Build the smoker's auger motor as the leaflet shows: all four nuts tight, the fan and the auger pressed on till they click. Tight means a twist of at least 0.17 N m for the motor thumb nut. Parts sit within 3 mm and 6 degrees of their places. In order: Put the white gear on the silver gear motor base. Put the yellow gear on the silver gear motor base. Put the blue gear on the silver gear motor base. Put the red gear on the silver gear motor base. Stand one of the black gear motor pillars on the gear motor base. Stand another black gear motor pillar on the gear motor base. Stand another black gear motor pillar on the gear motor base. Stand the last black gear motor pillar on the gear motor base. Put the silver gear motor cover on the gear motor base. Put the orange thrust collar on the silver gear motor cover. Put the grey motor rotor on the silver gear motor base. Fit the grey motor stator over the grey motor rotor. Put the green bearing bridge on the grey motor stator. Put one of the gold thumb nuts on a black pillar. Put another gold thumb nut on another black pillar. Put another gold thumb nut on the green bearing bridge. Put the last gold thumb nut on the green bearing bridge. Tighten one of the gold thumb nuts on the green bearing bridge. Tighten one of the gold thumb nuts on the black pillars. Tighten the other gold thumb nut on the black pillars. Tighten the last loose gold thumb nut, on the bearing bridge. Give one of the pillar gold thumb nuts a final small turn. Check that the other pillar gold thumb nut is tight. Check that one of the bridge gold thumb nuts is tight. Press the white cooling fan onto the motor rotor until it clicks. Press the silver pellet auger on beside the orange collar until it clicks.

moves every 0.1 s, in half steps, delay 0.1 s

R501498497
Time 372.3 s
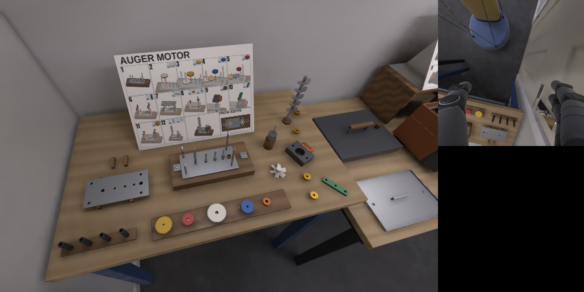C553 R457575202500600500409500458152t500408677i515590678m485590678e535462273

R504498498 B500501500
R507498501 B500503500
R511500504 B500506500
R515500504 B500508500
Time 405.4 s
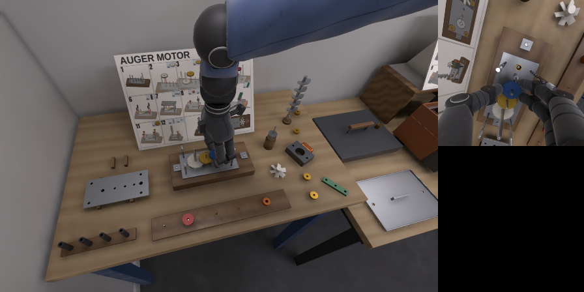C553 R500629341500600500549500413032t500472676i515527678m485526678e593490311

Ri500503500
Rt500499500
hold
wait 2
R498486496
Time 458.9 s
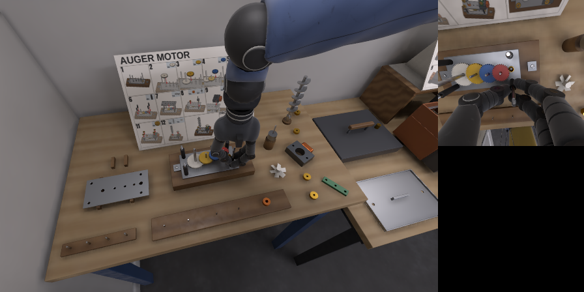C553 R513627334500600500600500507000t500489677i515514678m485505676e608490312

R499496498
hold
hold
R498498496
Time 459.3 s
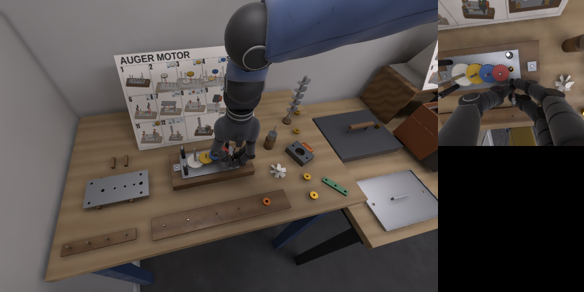C553 R513627334500600500600500507000t500489677i515514678m485505676e608490312

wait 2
Rt500503499i500496499
Rt500501500i500499500
Rt500498500i500501500m500502500
Rt500497500i500502500m500503500
Rt500496499i500504499m500505500
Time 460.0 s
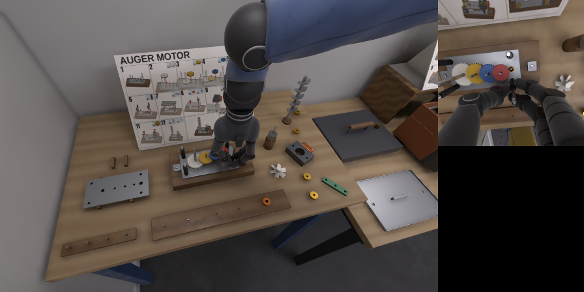C553 R513627334500600500600500507000t500488677i515516678m485505676e608490312

Rt500491500i500507500m500510501
Rt500493500m500510502
Ri500502500m500508502
Ri500498500m500505501
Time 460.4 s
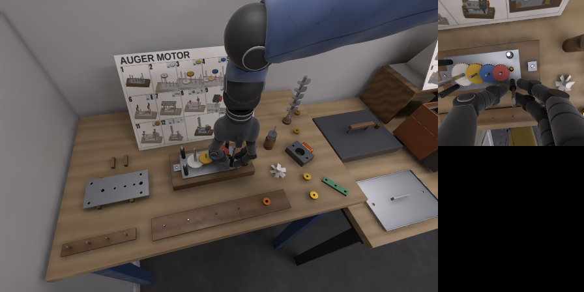C553 R513627334500600500600500507015t500480677i515521678m485514677e608490312

hold
R499496498
hold
R498488496m500501500
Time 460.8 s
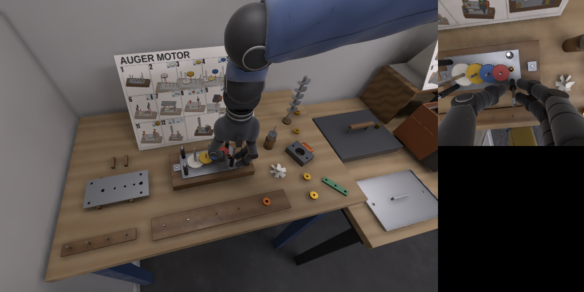C553 R513627334500600500600500507018t500479677i515520678m485519678e608490312

R498472496
R499446498
R500418496
R500412496
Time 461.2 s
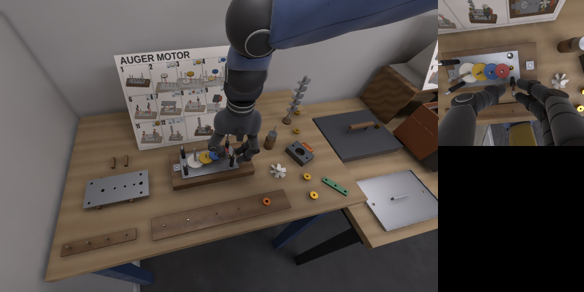C553 R513619334500600500600500507018t500479677i515520678m485520678e609487311

R498432496
R499462498
R497484499
hold
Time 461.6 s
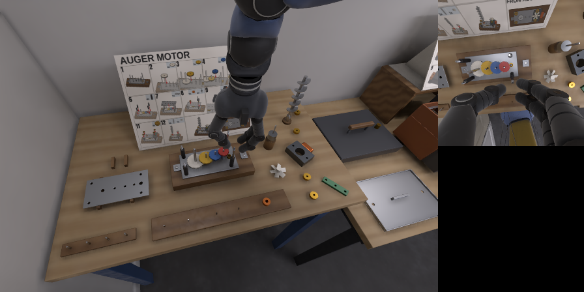C553 R513607334500600500600500507018t500479677i515520678m485520678e611480309

hold
R500498496
hold
hold
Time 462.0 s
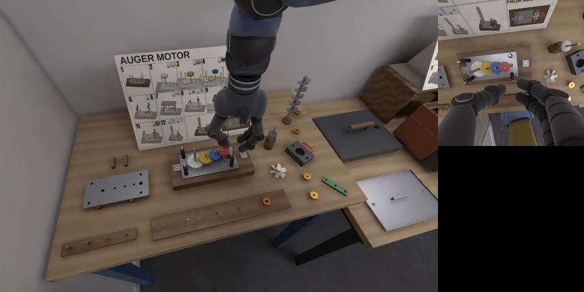C553 R513607334500600500600500507018t500479677i515520678m485520678e611480309

hold
R500498496
hold
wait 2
R477494493500506500500t500492500i500509500m500508500e476500500
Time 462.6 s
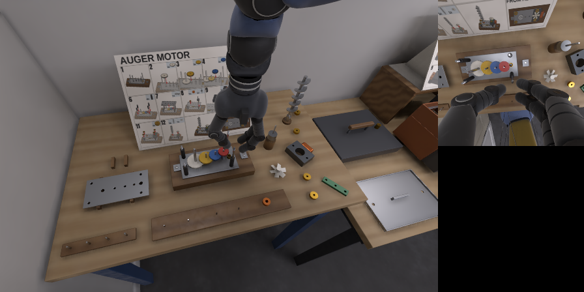C553 R513607334500600500600500507018t500479677i515520678m485520678e611480309

R450494487500514500500t500483500i500517500m500517500
R416498479500528500500t500476500i500524500m500524500
R390506475500540500500t500473500i500527500m500527500
R380514473502550499500t500475500i500526500m500526500
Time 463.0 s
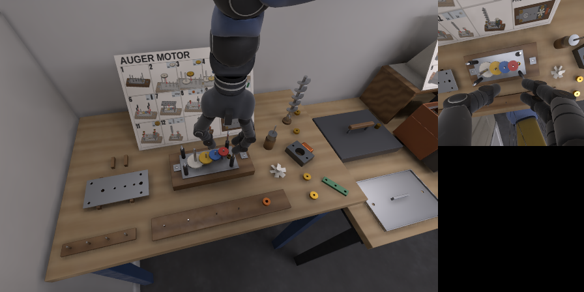C553 R503606332500600499600500496048t500464677i515534678m485534678e602480309

R380518473502558499500e387540494
R384520471500562500500e390544490
R386520472501562502500
R389524473503564501500m500501500
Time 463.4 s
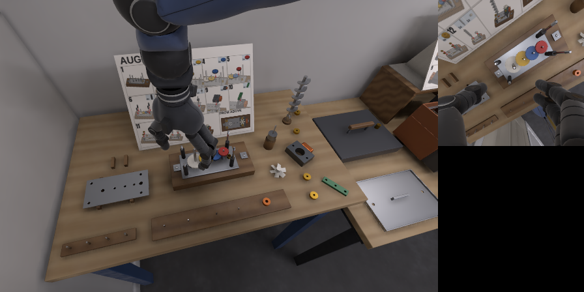C553 R477611327501600499589499455096t500440677i515559678m485559678e578488308

R389530473502564499500e388542472
R386536472503562501500e382534462
R386538472503558501500e386542457
R391546473503554501500
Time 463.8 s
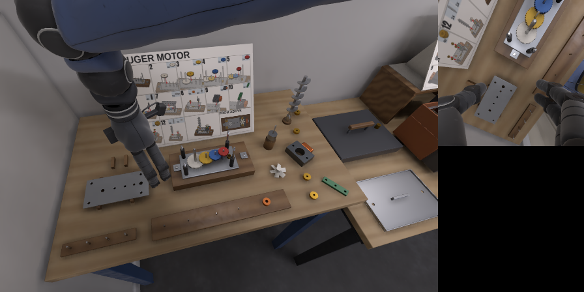C553 R453617322501600499559499419098t500439677i515560678m485560678e554497302

R397550476503546501500
R424548482501532502500
R453538488501518502500
R481520493503508503500
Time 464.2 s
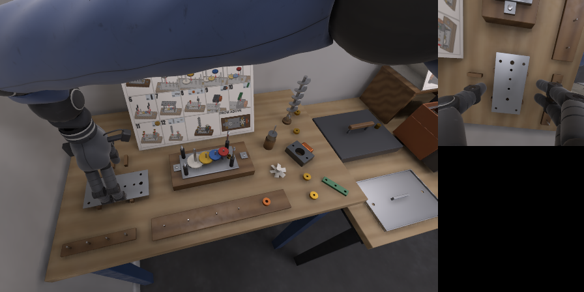C553 R431628317501600499528498404098t500439677i515560678m485560678e533509293

hold
R502496499
R500496500500500500500
hold
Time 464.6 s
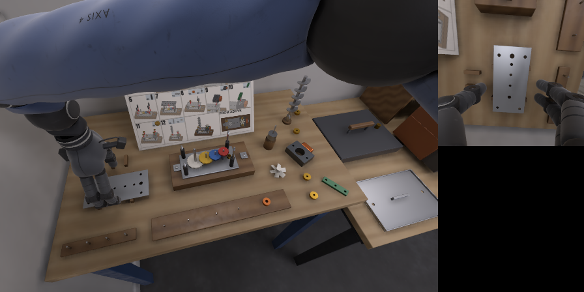C553 R429631317500600500525500403098t500439677i515560678m485560678e531512292

hold
hold
hold
R501498497
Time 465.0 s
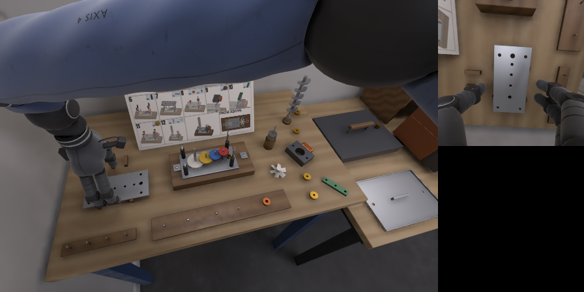C553 R429631317500600500525500403098t500439677i515560678m485560678e530512292

hold
hold
hold
R499514498
R500532500
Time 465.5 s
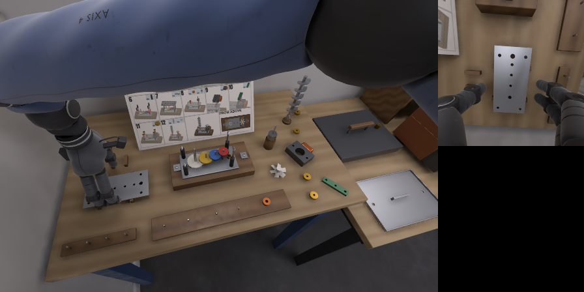C553 R429631317500600500525500403098t500439677i515560678m485560678e530512292

R501542497
R501538497
R499526498
R498512496
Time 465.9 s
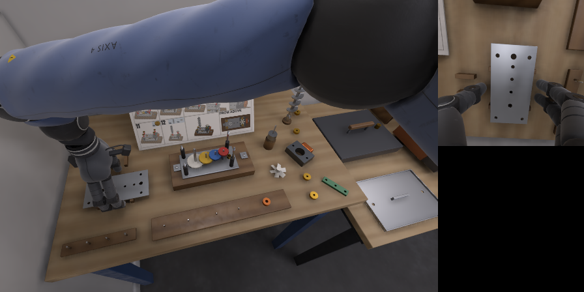C553 R429640317501600499525499403098t500439677i515560678m485560678e529518291

R500504496
hold
hold
hold
Rt500505500i500496500m500495500
